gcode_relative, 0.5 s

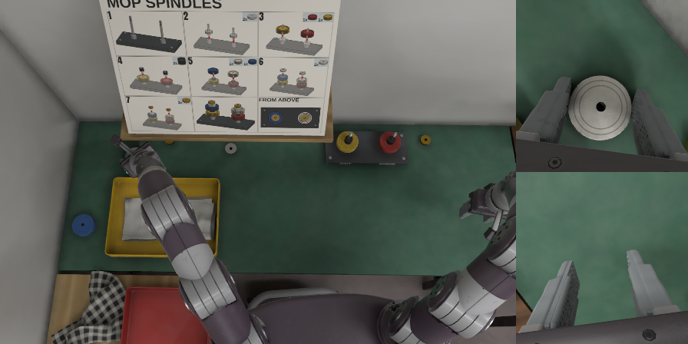R 318 -418 132, -1 0 -100, 26 96 0, 49. L 590 472 23, 47 38 -80, 62 -78 0, 60. Base. Camera 79 144 1287, 32 -2 -95, -8 -100 -1

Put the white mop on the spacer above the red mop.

T2 G91 G1 X0.0 Y0.4 Z0.2 A0.0 B-0.1 C0.0 S48.7
